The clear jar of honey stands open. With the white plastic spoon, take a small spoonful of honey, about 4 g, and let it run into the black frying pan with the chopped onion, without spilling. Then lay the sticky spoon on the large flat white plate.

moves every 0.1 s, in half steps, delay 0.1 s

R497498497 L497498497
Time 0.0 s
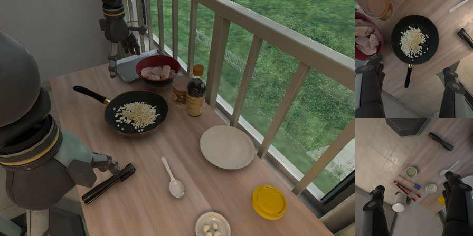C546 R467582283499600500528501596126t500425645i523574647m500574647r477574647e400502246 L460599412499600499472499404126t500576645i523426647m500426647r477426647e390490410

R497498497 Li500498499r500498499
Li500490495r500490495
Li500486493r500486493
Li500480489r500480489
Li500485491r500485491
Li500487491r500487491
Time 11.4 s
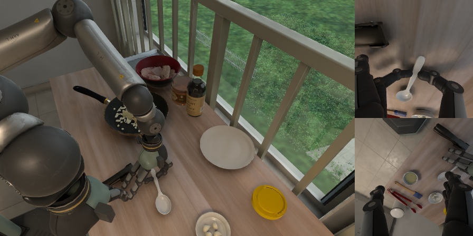C546 R467609283499600500528501596126t500425645i523574647m500574647r477574647e400529246 L487665338498598478583514554009t500517628i523405636m500490630r477405636e436556397

Li500498499r500498499
hold
Li500501501r500501501
Li500502501r500502501
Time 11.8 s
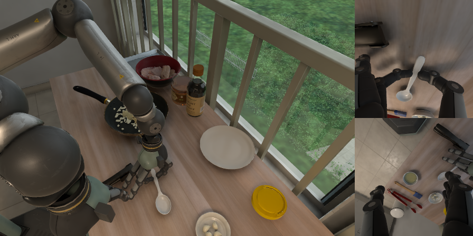C546 R467609283499600500528501596126t500425645i523574647m500574647r477574647e400529246 L487665338498598478583514554009t500516628i523406637m500490630r477406637e436556397

Li500501500r500501500
hold
Li500502501r500502501
hold
L497496500
L497480500
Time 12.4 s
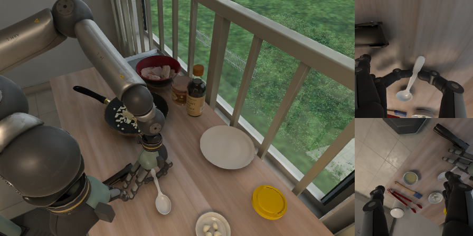C546 R467609283499600500528501596126t500425645i523574647m500574647r477574647e400529246 L487665338498598478583514554009t500516628i523409638m500490630r477409638e436556397

L497460500502500501500
L496444502t500497499i500502501m500504498r500502501
L495438509503498500500t500497500i500503502r500503502
L490440536506494500500t500498500m500503499
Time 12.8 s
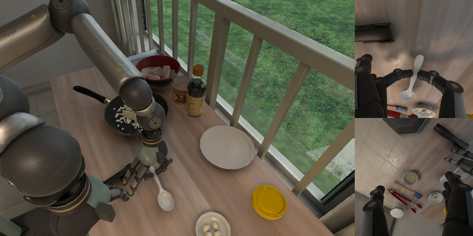C546 R468610283499600500528501596126t500425645i523574647m500574647r477574647e400529246 L487658339498598479583514554007t500516628i523410639m500491630r477410639e435552397

L486444564507492498500i500501501r500501501
L482454584507490495500
L479460597508488494500t500498499e450496562
L477464598507488495500e450506562
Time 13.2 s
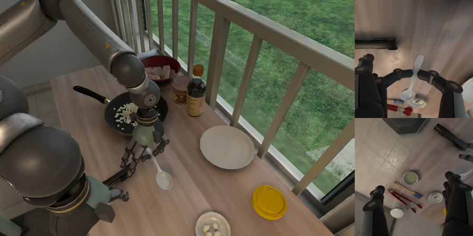C546 R467610283499600500528501596126t500425645i523574647m500574647r477574647e400529246 L484646351501598482580510559007t500516629i523412640m500491630r477412640e427547406

L477464598507488495500t500497498i500501501m500504498r500501501e448508558
L477464598510488495500i500502501r500502501e448510553
L479464597510488495500t500496498i500501500m500505498e449508546
L480462598508488496500r500500499e449496536
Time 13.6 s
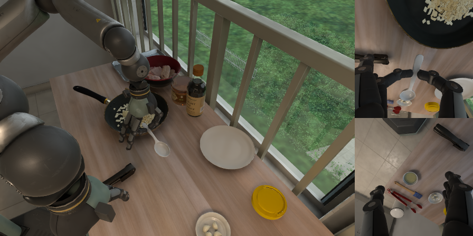C546 R467610283499600500528501596126t500425645i523574647m500574647r477574647e400529246 L480639373506599488575503566007t500516629i523413641m500491630r477413641e414549420

L479462600508488496500r500499499e448478524
L479462600510486495500i500499499r500498499e446466515
L480462598511486496500i500498499e448456506
L480460598511488496500e453450497
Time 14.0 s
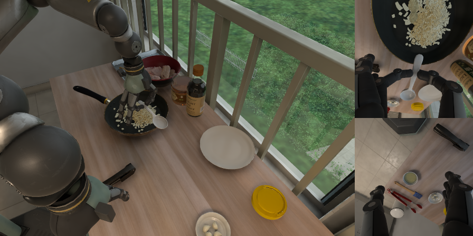C546 R467609283499600500528501596126t500425645i523574647m500574647r477574647e400530246 L477633391510599492570499572007t500515629i523414641m500491631r477414641e401546427

L484460599511488496500e460458495
L493464599511486499500i500501501e481468489
L502466593514488502500i500502501r500502501e505456470
L516466589518488507500t500497499m500504499r500501501e529452454
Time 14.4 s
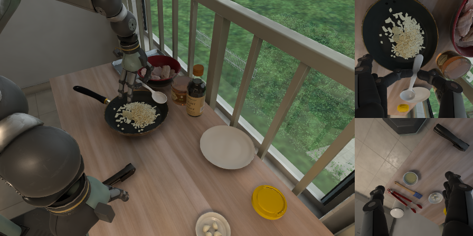C546 R467609283499600500528501596126t500425645i523574647m500574647r477574647e400530246 L474624416513599502562491578007t500515629i523412640m500491631r477412640e392538427

L527464586519488508500e554464446
L538468579519488511500t500497498m500505498
L545470577521490512500r500499499
L549474572520490514500m500505497
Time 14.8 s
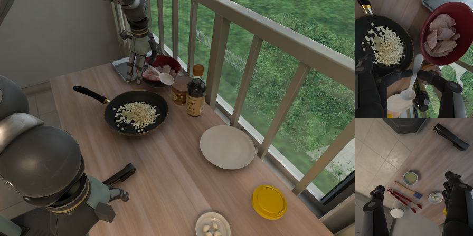C546 R467610283499600500528501596126t500425645i523574647m500574647r477574647e400530246 L479617435506599515555484582007t500515629i523414641m500491631r477413641e402530416

L548478567521490515500t500496498i500502501r500500499
L543490552523494519500i500501501r500502501
L538504535524496521500
L530510520523498519500i500499499r500500501e596598426
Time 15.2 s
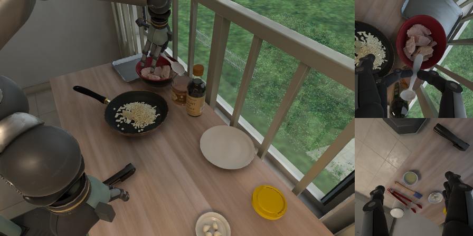C546 R468610283499600500528501596126t500425645i523574647m500574647r477574647e400529246 L490614450491595530553479582007t500515629i523415641m500491631r477413640e425535398

L519512508517500517500r500499500e578614445
L509510502509502511500t500497499m500504498e547586469
L501504498i500499499r500498498e520544488
L494496498501500498500i500498500e507514498
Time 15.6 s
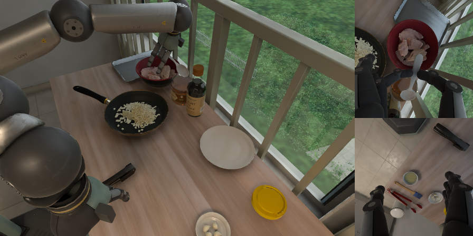C546 R468610283499600500528501596126t500425645i523574647m500574647r477574647e400529246 L495616453480589541555476580007t500515629i523414641m500491631r477413641e441555386

Lt500497498r500499499
hold
Li500500499
Li500498498
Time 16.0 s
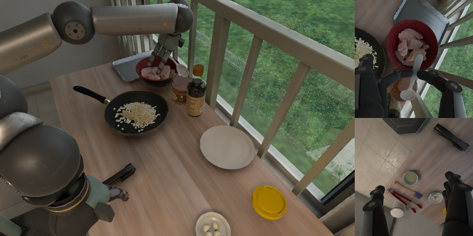C546 R467609283499600500528501596126t500425645i523574647m500574647r477574647e400529246 L495616453480589541555475580007t500515629i523412640m500491631r477412640e441555386

Li500499499
L493496499
hold
L493498499
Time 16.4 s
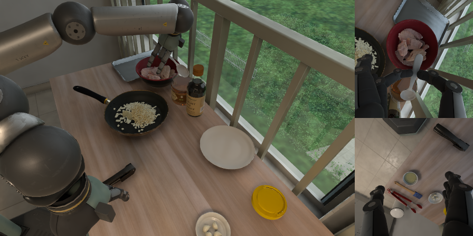C546 R467610283499600500528501596126t500425645i523574647m500574647r477574647e400529246 L495616454480589541555475580007t500515629i523411639m500491631r477412640e441555386

hold
hold
L495508496502502501500
L497520495500504503500e501506498
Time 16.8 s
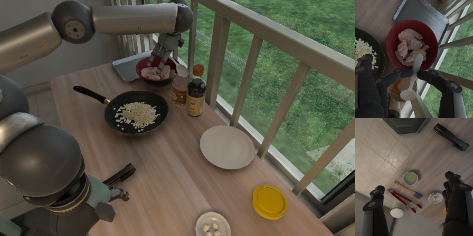C546 R468610283499600500528501596126t500425645i523574647m500574647r477574647e400529246 L495616454480589541555475580007t500515629i523411639m500491631r477412640e441555386

L498524496500504503500e501504498
L498524496499504502500e503506500
L498524496499504502500e503508500
L498524496500506503500e500508500
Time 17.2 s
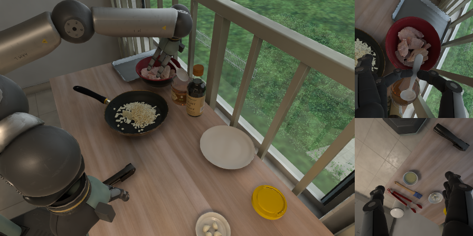C546 R468609283499600500528501596126t500425645i523574647m500574647r477574647e400529246 L495621453479588542558477578007t500515629i523411639m500491631r477412640e441555386

L498522496e503506497
L500520494500504500500
L498510496
hold
